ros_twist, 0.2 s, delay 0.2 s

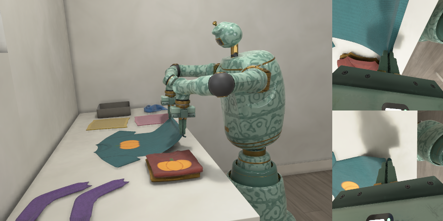R 440 -150 892, 5 -1 -100, -100 0 -5, 3. L 436 173 892, 6 0 -100, -100 0 -6, 3. Base. Camera 669 1435 1282, -12 -97 -22, -99 14 -6

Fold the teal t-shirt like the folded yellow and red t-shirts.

right_twist: {linear: {x: 0.082, y: -0.011, z: 0.087}, angular: {x: 0.01, y: -0.10, z: 0.00}}
right_gripper: {position: 0.001}
left_twist: {linear: {x: 0.082, y: -0.012, z: 0.092}, angular: {x: 0.00, y: -0.10, z: 0.00}}
left_gripper: {position: 0.001}
cmd_vel: {linear: {x: 0.000, y: 0.000}, angular: {z: 0.00}}
